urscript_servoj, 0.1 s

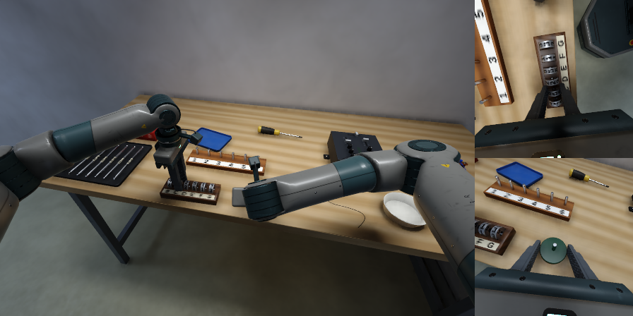R joints 80 24 -100 126 -147 96 105, 597 -54 19, 68 -2 -73, -2 -100 0, 69. L joints 78 35 -77 96 -99 97 -40, 634 186 37, 0 0 -100, -99 17 0, 31. Torso joints 614. Camera 141 1 550, 77 0 -64, 0 -100 0
servoj([1.3953, 0.4130, -1.7443, 2.2021, -2.5717, 1.6801, 1.8302]) # right
rq_move(117) # right
servoj([1.3633, 0.6104, -1.3397, 1.6832, -1.7292, 1.6945, -0.6984]) # left
rq_move(193) # left
set_torso([0.614])

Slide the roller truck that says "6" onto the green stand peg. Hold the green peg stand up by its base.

servoj([1.4229, 0.4131, -1.7148, 2.2198, -2.5286, 1.7019, 1.8232]) # right
rq_move(142) # right
servoj([1.3903, 0.6098, -1.3268, 1.6890, -1.7046, 1.7212, -0.6905]) # left
rq_move(218) # left
